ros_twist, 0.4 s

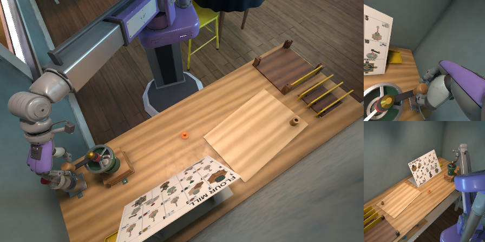R 765 -434 268, 0 0 -100, 87 -50 0, 24, tips 14 26 122, 24 63 123, 6 66 123, -8 28 65, -17 31 57. Base. Camera 980 -52 843, -42 4 -91, 25 97 -8

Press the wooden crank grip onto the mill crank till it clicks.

twist: {linear: {x: -0.009, y: 0.006, z: 0.054}, angular: {x: 0.00, y: 0.00, z: 0.00}}
gripper: {position: 0.038}
thumb: {thumb_x: 0.002, thumb_y: -0.021, thumb_z: 0.000}
index: {index_x: -0.001, index_y: 0.029, index_z: 0.001}
middle: {middle_x: 0.000, middle_y: 0.025, middle_z: 0.000}
ring: {ring_x: 0.001, ring_y: 0.000, ring_z: 0.007}
little: {little_x: -0.001, little_y: 0.001, little_z: 0.007}
cmd_vel: {linear: {x: 0.000, y: 0.000}, angular: {z: 0.000}}
